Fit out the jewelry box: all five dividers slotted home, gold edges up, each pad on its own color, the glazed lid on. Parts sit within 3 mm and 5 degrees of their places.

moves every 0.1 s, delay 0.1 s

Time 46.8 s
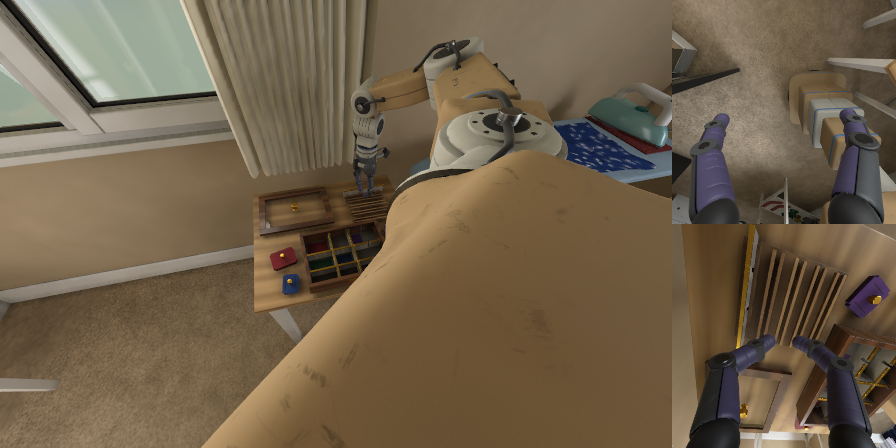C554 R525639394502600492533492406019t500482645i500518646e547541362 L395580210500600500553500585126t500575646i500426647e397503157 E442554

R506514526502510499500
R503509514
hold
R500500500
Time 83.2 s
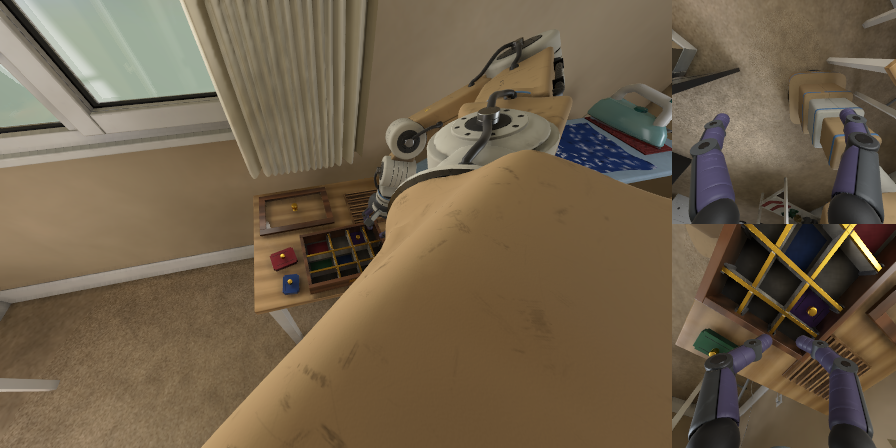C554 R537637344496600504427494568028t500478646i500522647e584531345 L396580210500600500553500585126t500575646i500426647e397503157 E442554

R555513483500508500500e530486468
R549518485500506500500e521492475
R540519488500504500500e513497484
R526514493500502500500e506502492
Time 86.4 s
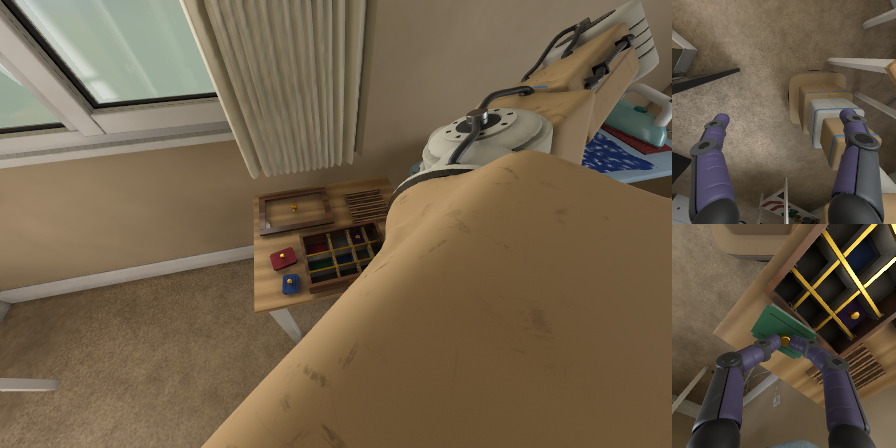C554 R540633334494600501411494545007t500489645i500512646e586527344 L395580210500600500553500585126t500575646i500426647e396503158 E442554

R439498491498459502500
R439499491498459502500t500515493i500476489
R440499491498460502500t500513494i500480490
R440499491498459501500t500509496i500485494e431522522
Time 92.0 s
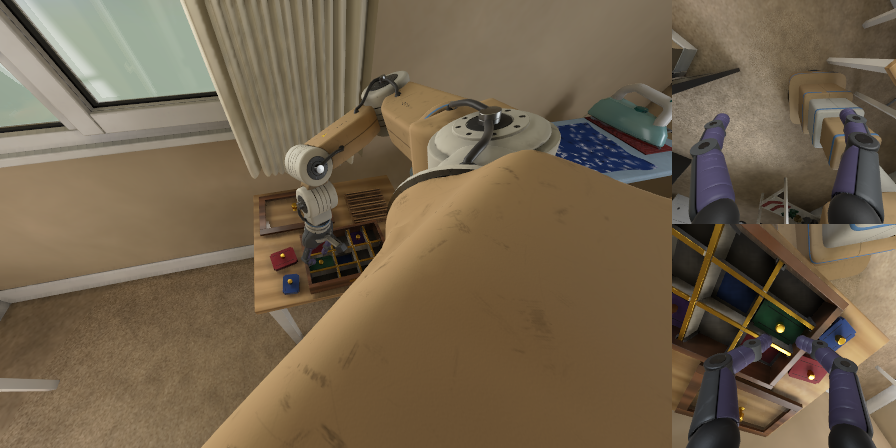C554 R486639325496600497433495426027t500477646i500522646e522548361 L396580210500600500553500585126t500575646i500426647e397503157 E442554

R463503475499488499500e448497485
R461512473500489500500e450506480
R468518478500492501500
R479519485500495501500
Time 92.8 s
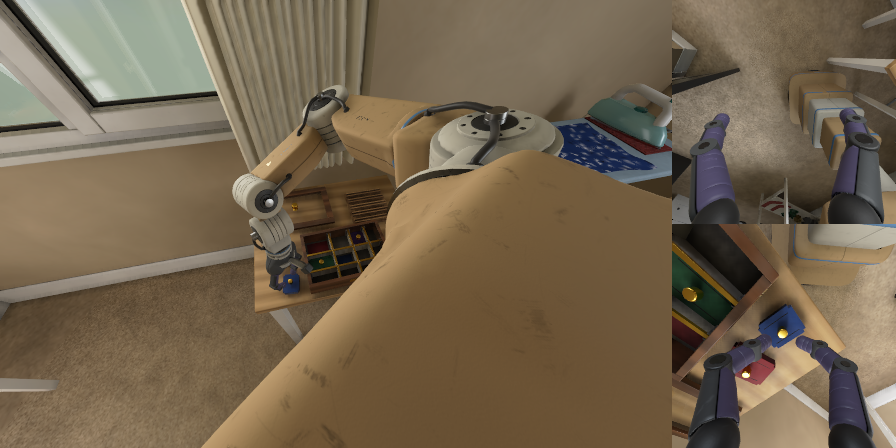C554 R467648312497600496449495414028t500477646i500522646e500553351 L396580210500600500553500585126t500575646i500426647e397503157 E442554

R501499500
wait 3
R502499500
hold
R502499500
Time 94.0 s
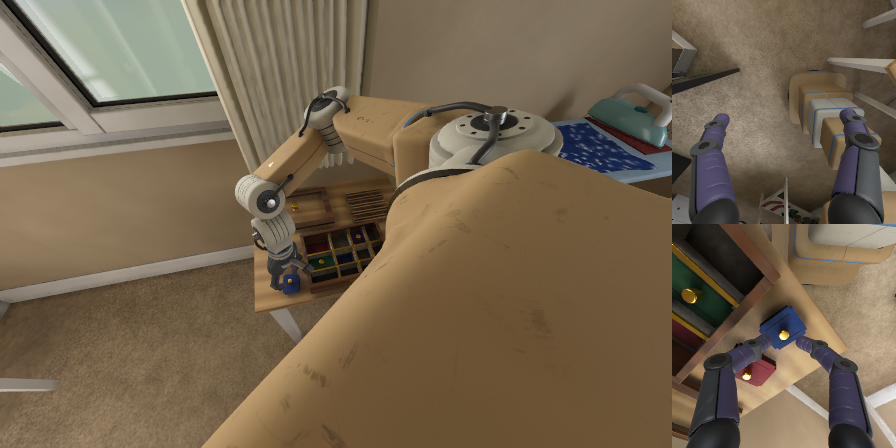C554 R467648312497600496450495414026t500478646i500521646e501554351 L396580210500600500553500585126t500575646i500426647e397503157 E442554

R502506499t500504500
R501505500500499500500t500504500i500495500
R501504500t500504500i500495500
R501503500t500504500i500495500
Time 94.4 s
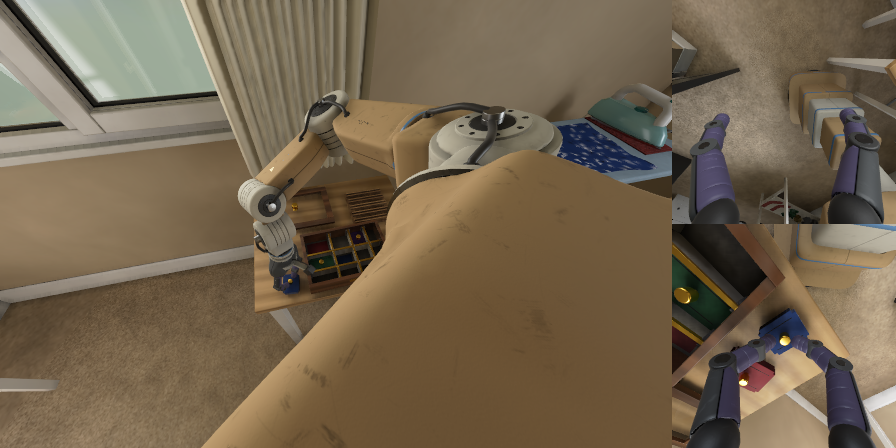C554 R467651312498600495452495412014t500484646i500515647e501555350 L396580210500600500553500585126t500575646i500426647e397503157 E442554

Rt500504500i500495500
Rt500504500i500499500
R501495499t500503499i500493497
R501489499t500511495i500481491
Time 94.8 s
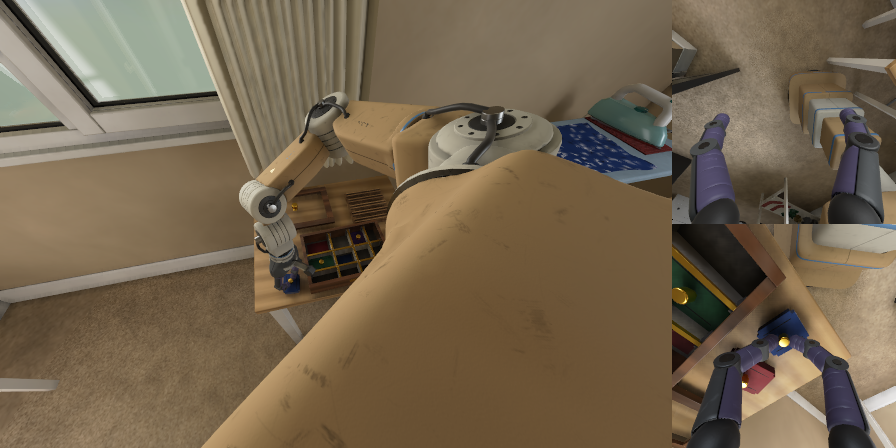C554 R467651312497600495452495412010t500486646i500513647e501555350 L396580210500600500553500585126t500575646i500426647e397503157 E442554

R502478500t500519490i500470483
R506468502t500521489i500469482
R516465507500504499500
R526466512499510499500e520472516
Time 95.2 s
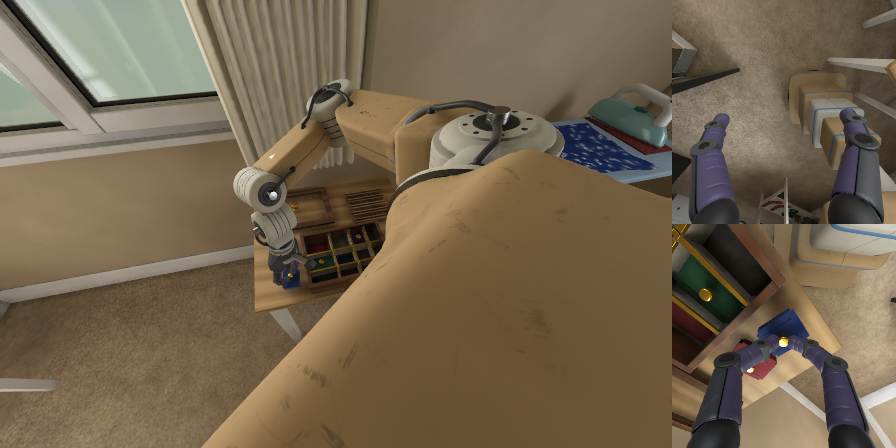C554 R470639314497600496450495414007t500488645i500511646e504549354 L396580210500600500553500585126t500575646i500426647e398503158 E442554

R538475518498519498500e533473519
R548484523498527498500e550483520
R553493524497534498500e563492517
R552498524497537498500
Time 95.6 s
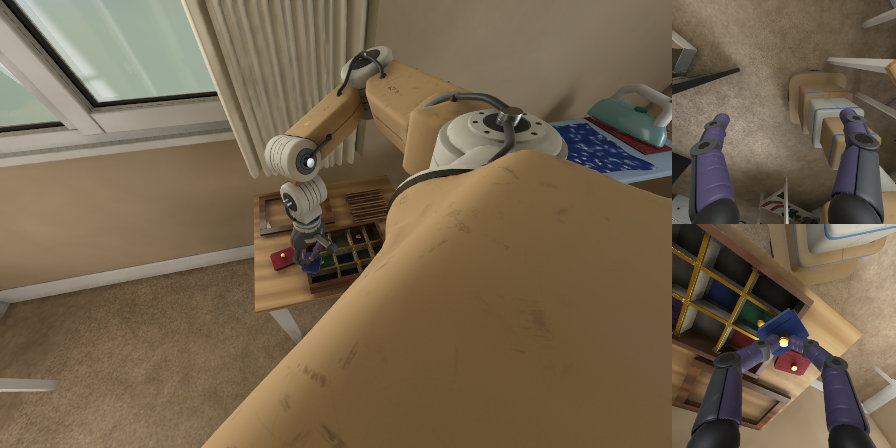C554 R489632323497600493421494439007t500488645i500511646e525541362 L396580210500600500553500585126t500575646i500426647e397503157 E442554

R547499522497538498500
R542499519496540498500
R531501514496540499500
R518503508496537499500
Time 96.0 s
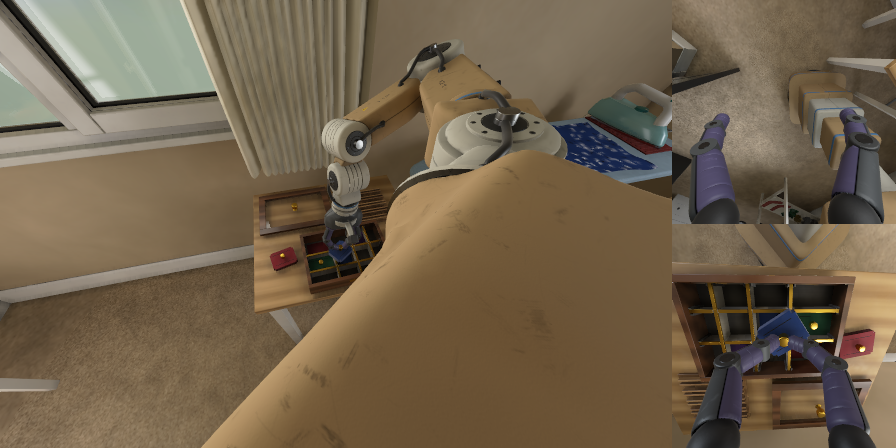C554 R506633331494599490400493493007t500488645i500511646e551539362 L396580210500600500553500585126t500575646i500426647e397503157 E442554

R508508503497533500500
R502511500498528500500
R501509499499518500500
R501505499499509501500
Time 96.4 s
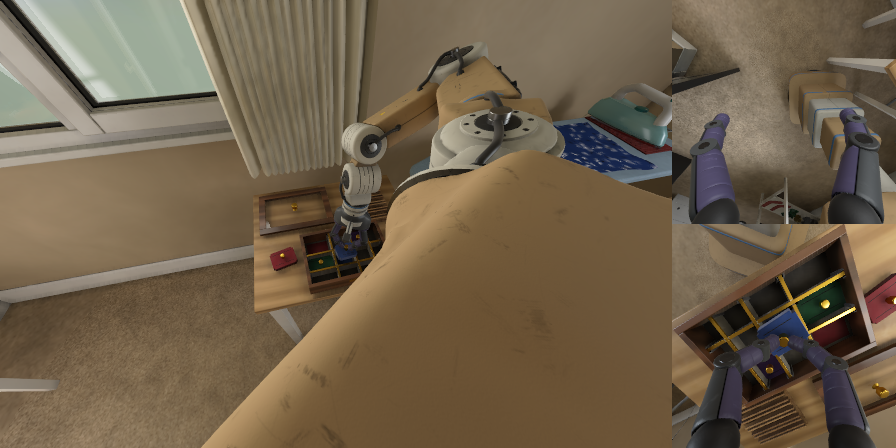C554 R508637332490599490406494533007t500488645i500511646e557540360 L395580210500600500553500585126t500575646i500426647e397503157 E442554

R501502499
hold
R500499499
hold
hold
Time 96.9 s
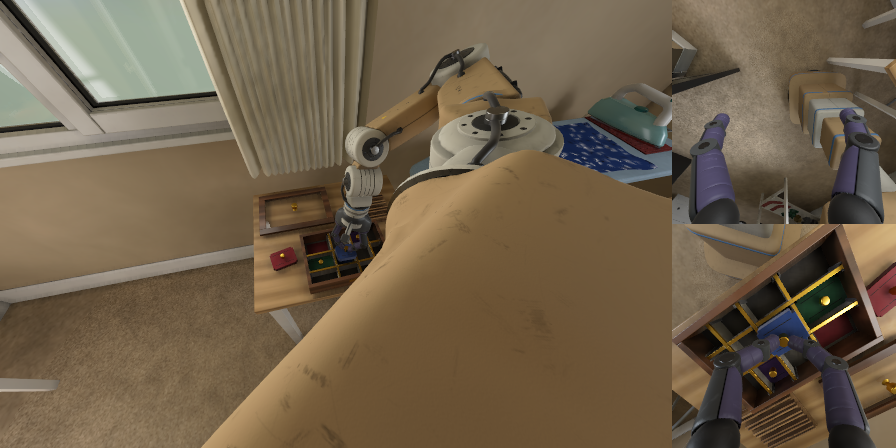C554 R508638332489599489407494536007t500488645i500511646e557541360 L396580210500600500553500585126t500575646i500426647e397503157 E442554

hold
R500498498
R499498498
hold
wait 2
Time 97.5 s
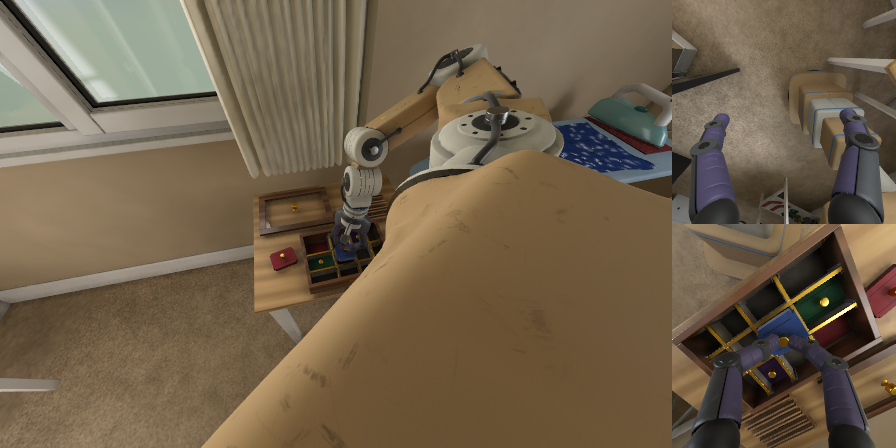C554 R508638332489599489407494536007t500488645i500511646e557541360 L396580210500600500553500585126t500575646i500426647e397503157 E442554

R501500499
R501502499501501500500
R501504499
R501504499
R501504499
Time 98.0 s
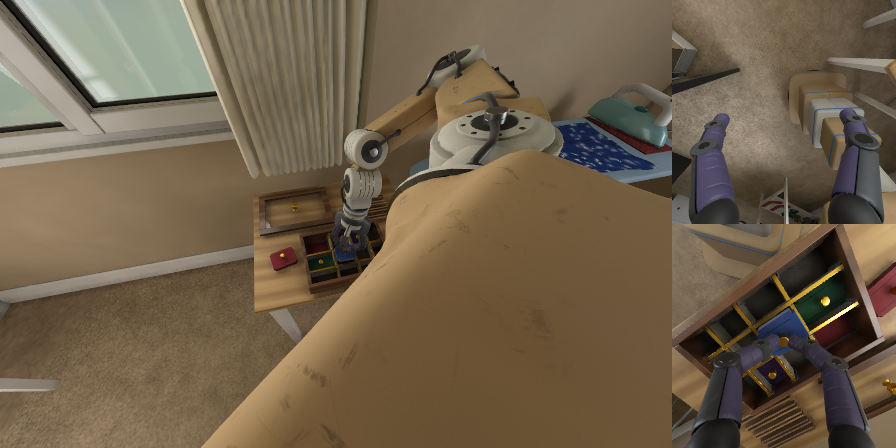C554 R508639332489599490407494537007t500488645i500511646e556541360 L396580210500600500553500585126t500575646i500426647e397503157 E442554

R501503501
R502502503
R502502501502500499500
R501502498505500498500
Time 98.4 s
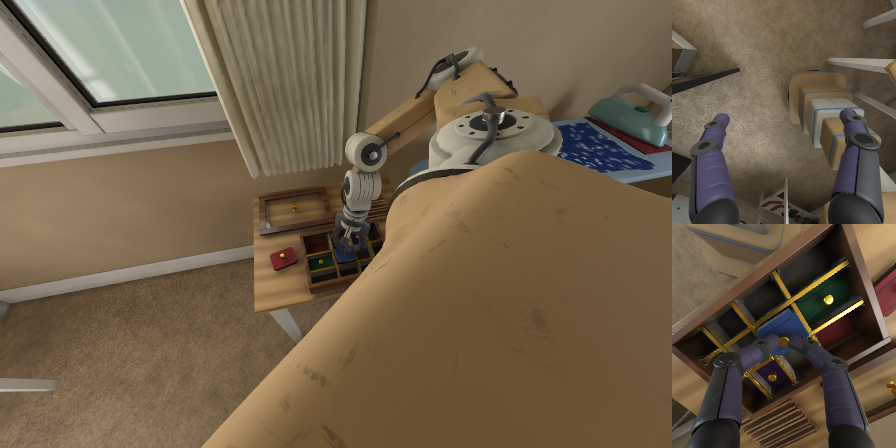C554 R508641333489599491407494537007t500488645i500511646e556542360 L396580210500600500553500585126t500575646i500426647e397503157 E442554

R499503496506500497500
R499504496506500497500
R499504496505500497500
R499503496505500498500
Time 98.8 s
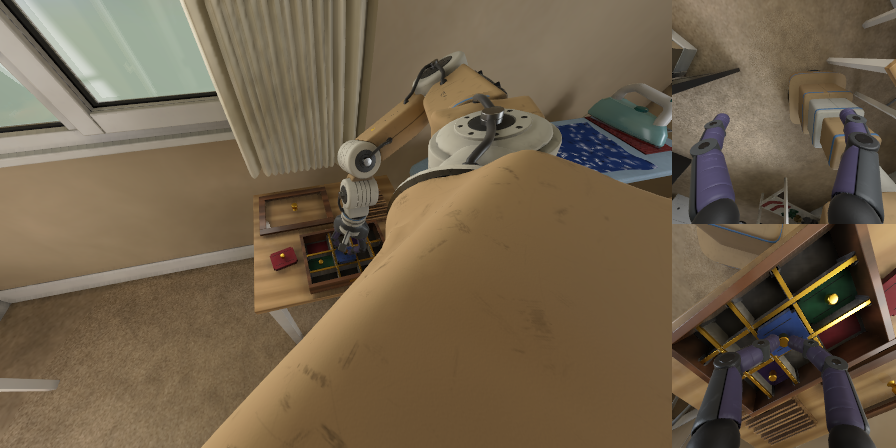C554 R508643332493600499407494536007t500488645i500511646e548545362 L396580210500600500553500585126t500575646i500426647e397503158 E442554

R500504497
R500504498
R501504500
R501504500
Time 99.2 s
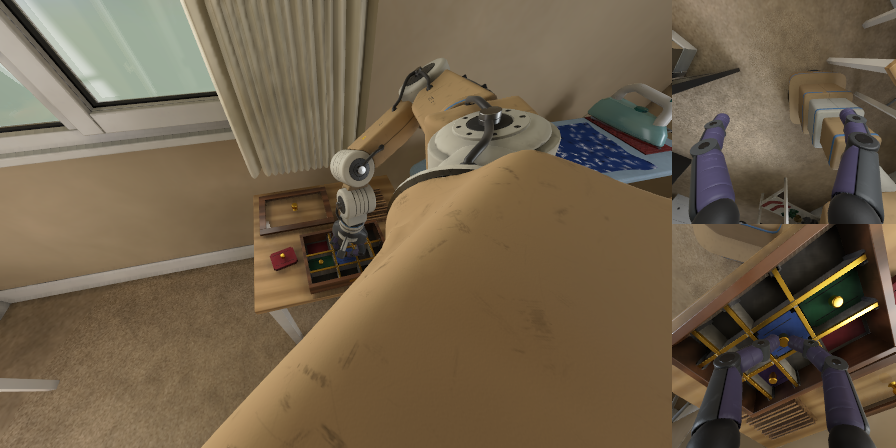C554 R508646331495600502407494536007t500488645i500511646e545547362 L396580210500600500553500585126t500575646i500426647e397503157 E442554

R500504499
R500504499
R500505499
R501505499
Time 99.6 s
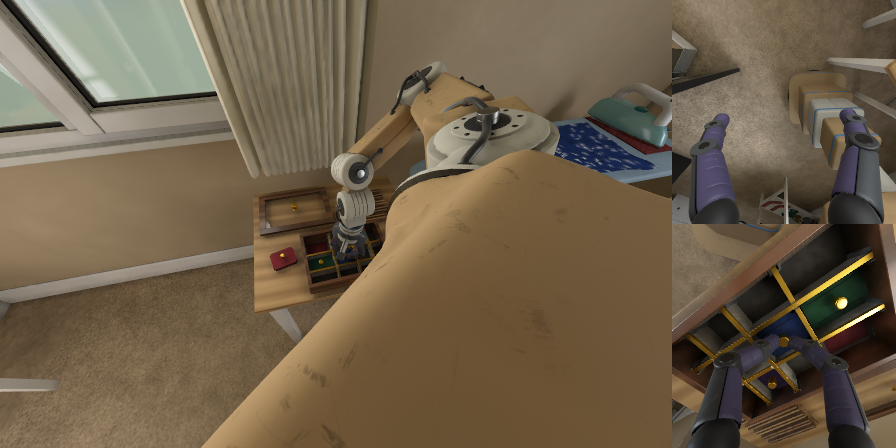C554 R508648331495600502407494536007t500488645i500511646e545548361 L396580210500600500553500585126t500575646i500426647e397503157 E442554

R501504499
R500504499
hold
R501498499
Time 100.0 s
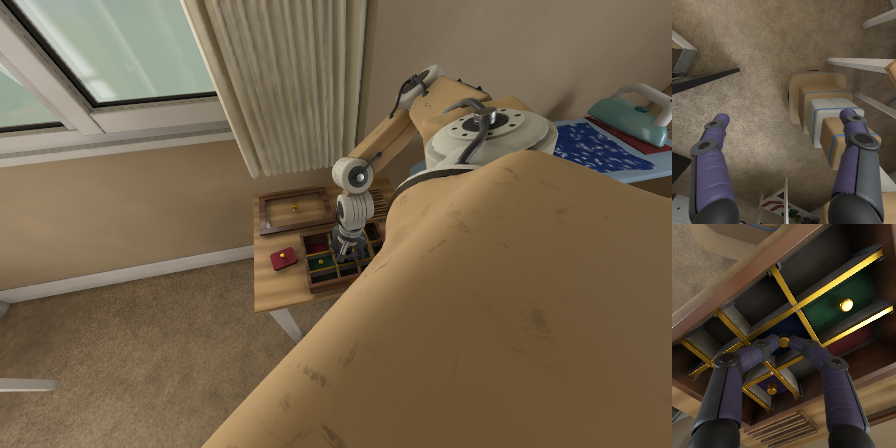C554 R508650331495600502407494536007t500488645i500511646e545549361 L396580210500600500553500585126t500575646i500426647e397503158 E442554

hold
hold
hold
hold
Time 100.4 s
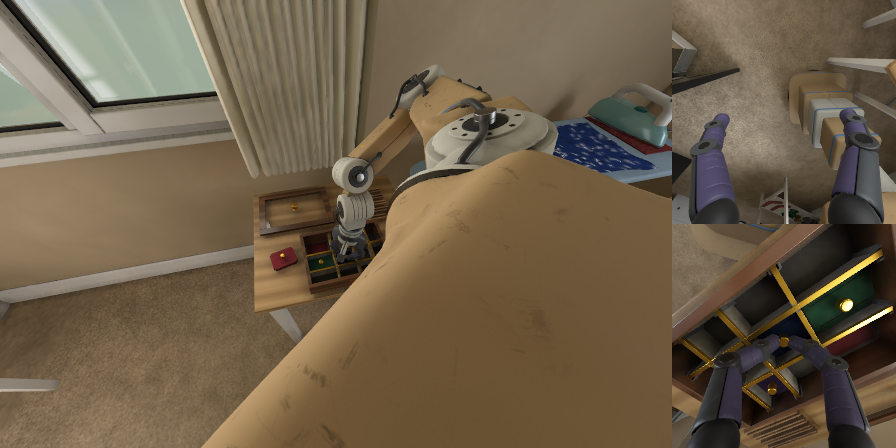C554 R508650331495600502407494536007t500488645i500511646e545549361 L396580210500600500553500585126t500575646i500426647e397503158 E442554

hold
Rt500516492i500475487
R501498499t500506497i500490496
R501497499t500499500i500501500
R500495499t500497500i500503500
R500487499t500496500i500505500
R499479499t500492500i500509500
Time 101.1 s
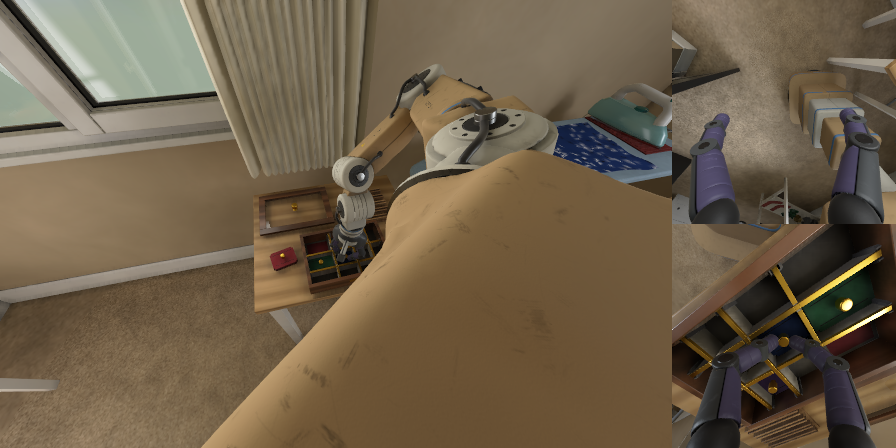C554 R508648331495600502407494536012t500485645i500514646e545548361 L396580210500600500553500585126t500575646i500426647e397503157 E442554

R495474499
R488474500500499500500t500496501
R474481500500497500500
R461490500500495499500
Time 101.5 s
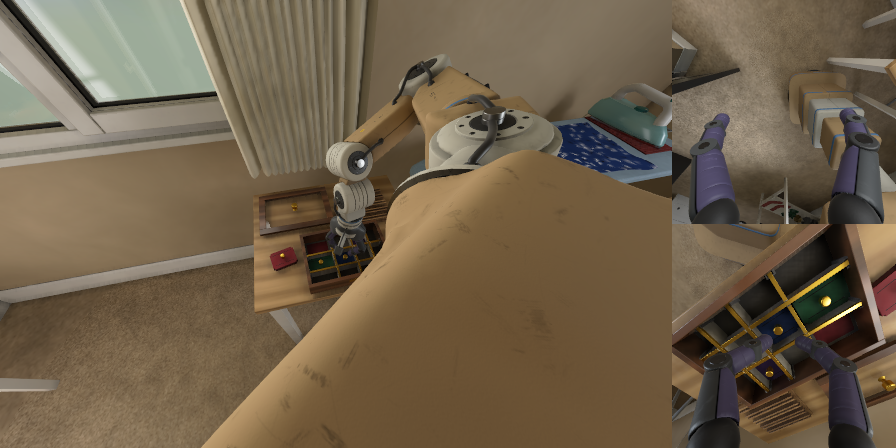C554 R504638331494600502406494535027t500478646i500522646e541544363 L395580210500600500553500585126t500575646i500426647e397503158 E442554

R450497501500494499500
R444500501500494500500e447499495
R441506501501493500500
R443512501501494500500
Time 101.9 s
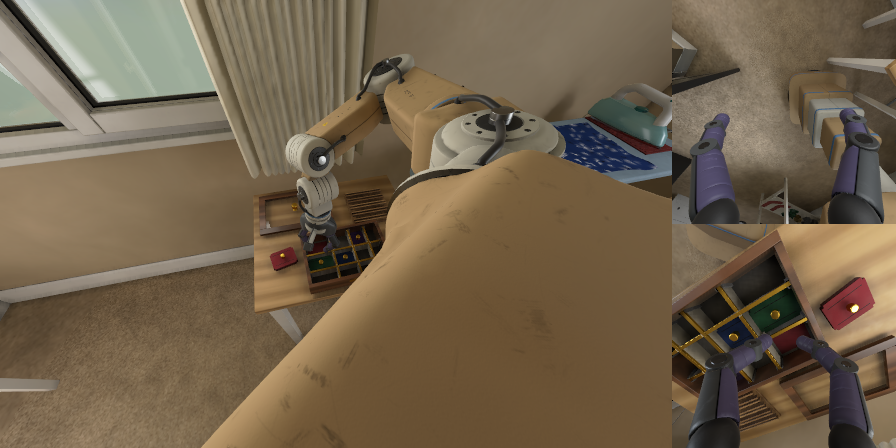C554 R481638332495600501404495526028t500478646i500522646e519545360 L396580210500600500553500585126t500575646i500426647e397503157 E442554

R449517500500496501500
R458520501500497501500
R474516501
R487510500
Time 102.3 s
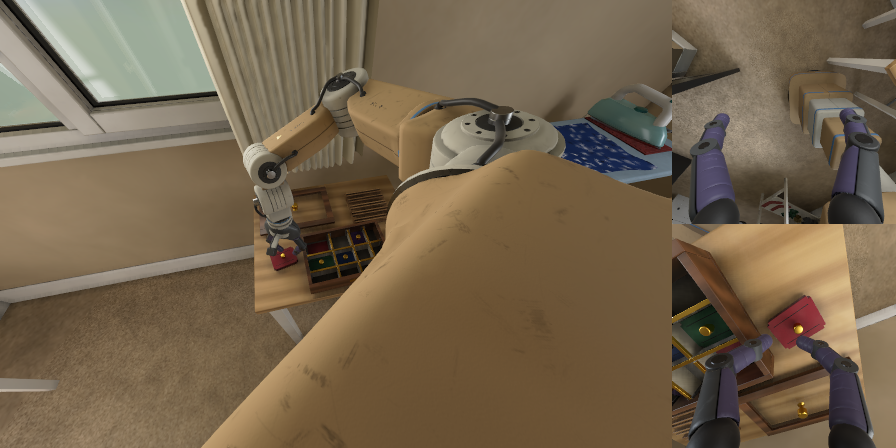C554 R461646332496600501402496521028t500478646i500522646e504550354 L396580210500600500553500585126t500575646i500426647e398503157 E442554

R495504500
hold
hold
hold
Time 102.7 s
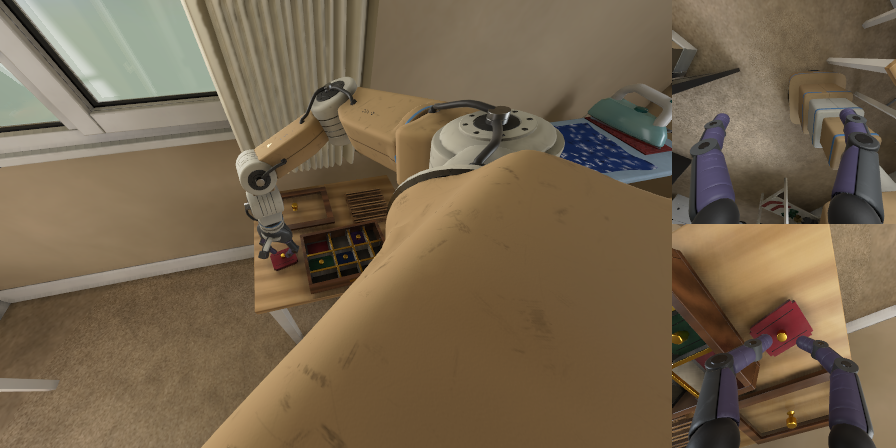C554 R459648333495600501402495520028t500478646i500522646e503551353 L396580210500600500553500585126t500575646i500426647e397503157 E442554

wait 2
R502499500
hold
R502499500
hold
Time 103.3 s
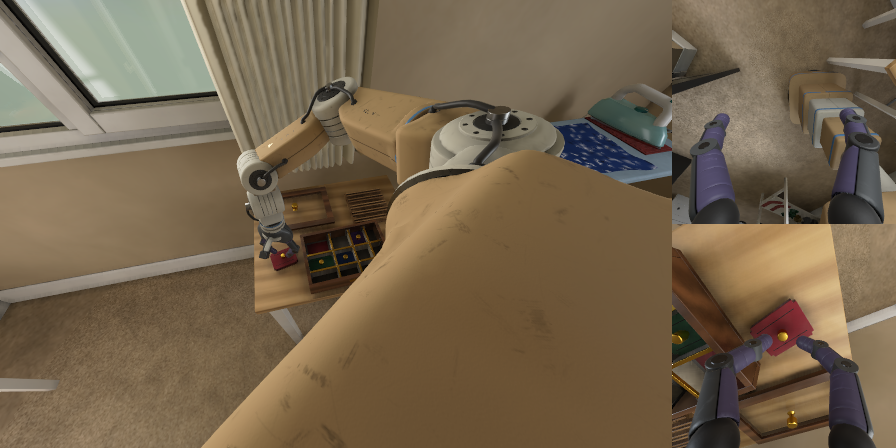C554 R459648333495600501402495520028t500478646i500522646e504551353 L396580210500600500553500585126t500575646i500426647e397503157 E442554

hold
R502502500500499500500t500505500i500496500
R502505501500498500500
R502506500t500505500i500496500
R501505500t500505500i500496500
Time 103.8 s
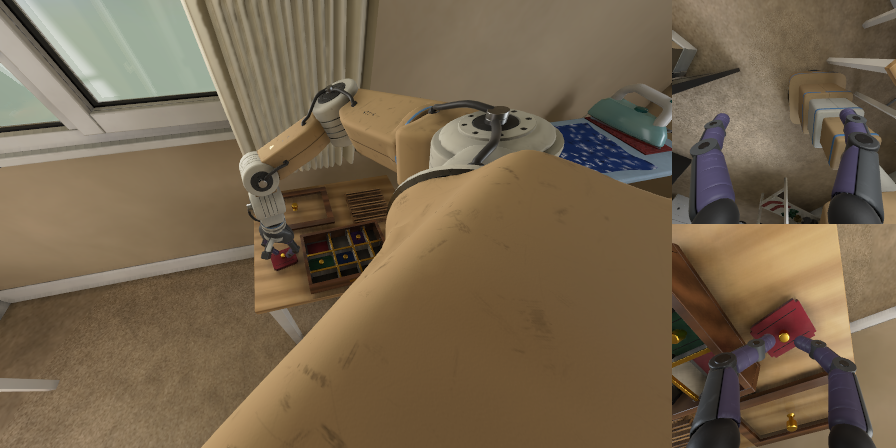C554 R459650333495600501402495519019t500483646i500519646e504552353 L396580210500600500553500585126t500575646i500426647e397503157 E442554

R501504500t500505500i500496500
R501503499t500505500i500496500
Rt500505500i500496500
Rt500501500i500496500
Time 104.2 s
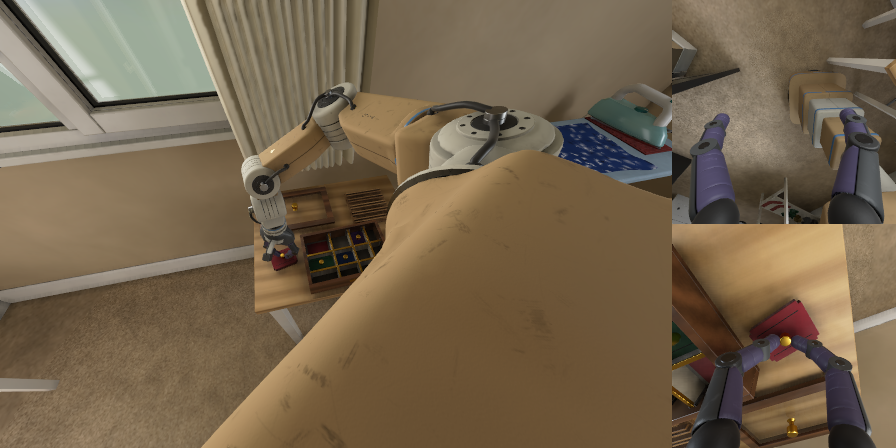C554 R459652333495600501402495519011t500488646i500515647e504553353 L396580210500600500553500585126t500575646i500426647e397503157 E442554

R501495500t500504498i500493498
R501489500t500512494i500481491
R502478500t500521489i500471484
R505469501t500522488i500470483
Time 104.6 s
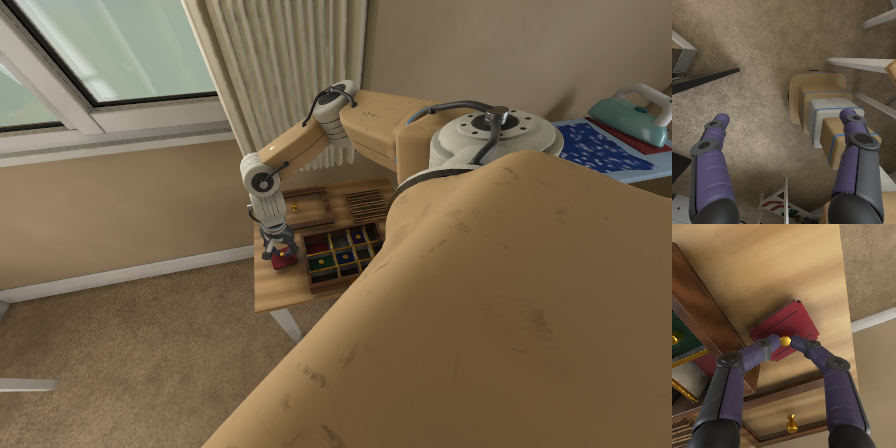C554 R460647333495600501402495519007t500489646i500513646e505550354 L396580210500600500553500585126t500575646i500426647e398503157 E442554

R515467503500501500500e511479510
R526469507500503500500i500470483
R539478511500506500500
R547489513500508499500
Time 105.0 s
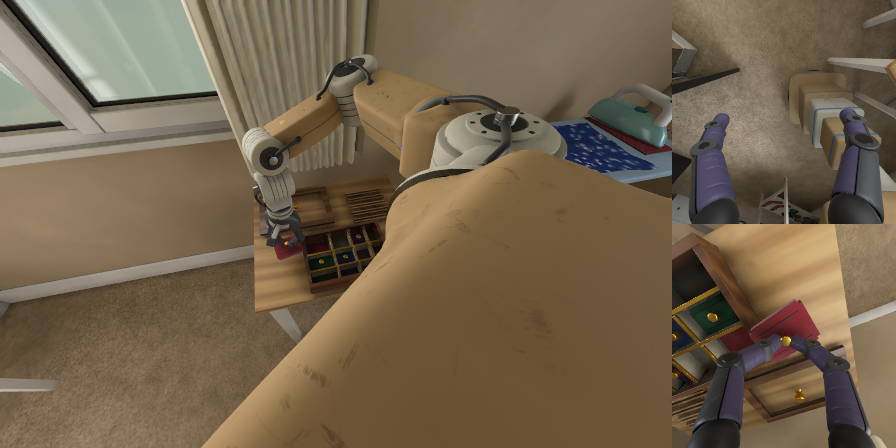C554 R470635336494600502403494523006t500490645i500513646e515543360 L396580210500600500553500585126t500575646i500426647e398503157 E442554

R545500512499509499500
R538507510499508499500
R524507506500506500500
R513505503
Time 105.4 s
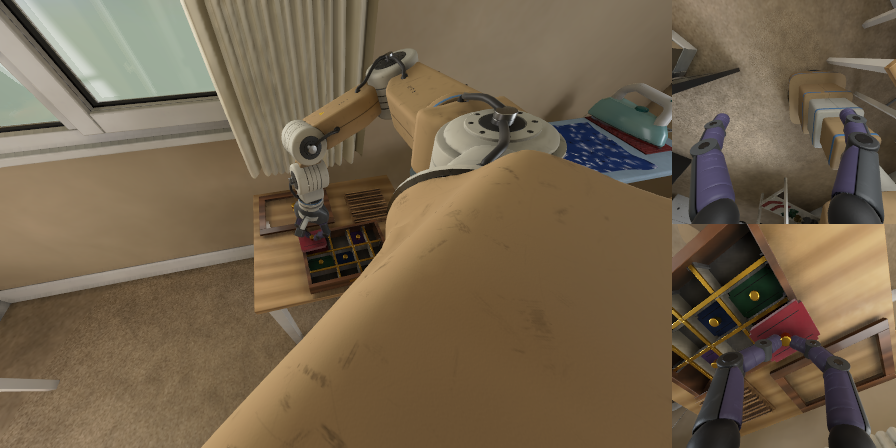C554 R485637341495600502406495534006t500490645i500513646e530543363 L396580210500600500553500585126t500575646i500426647e397503157 E442554

R506502501
hold
hold
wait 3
R499498498
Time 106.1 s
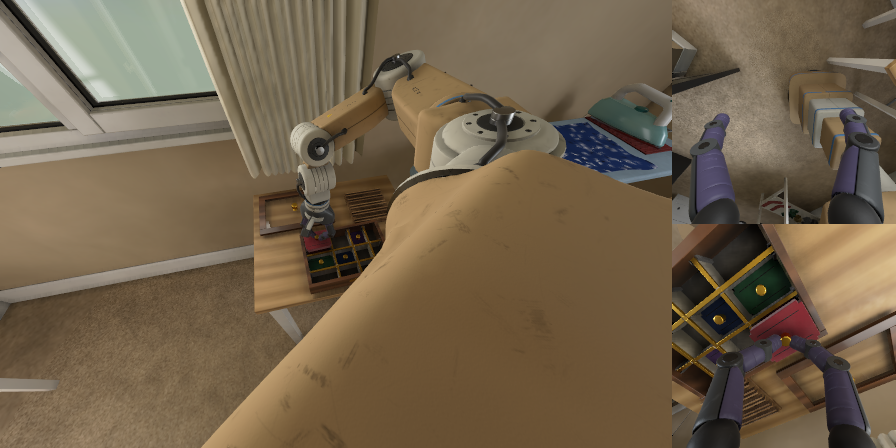C554 R487638341495600502406495535006t500490645i500513646e532543363 L396580210500600500553500585126t500575646i500426647e397503157 E442554

hold
hold
hold
R501499500500501500500
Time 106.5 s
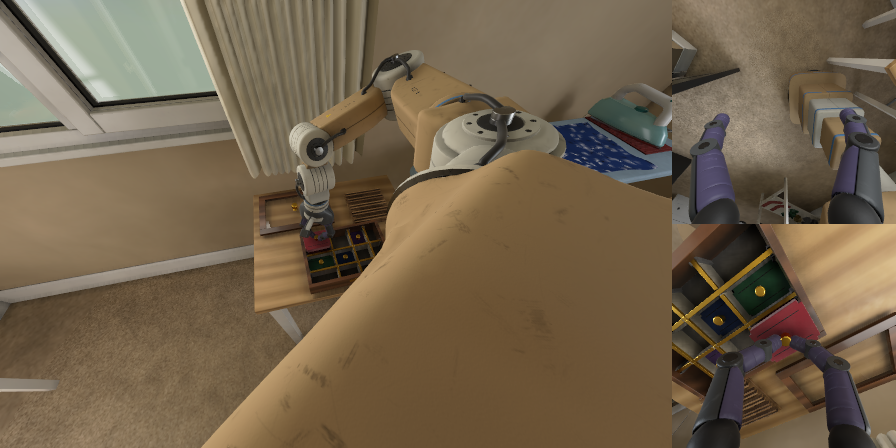C554 R486638341495600502406495535006t500490645i500513646e531543363 L396580210500600500553500585126t500575646i500426647e397503157 E442554

R502498500500502499500
R502499500
R501502499500501500500
R501504499
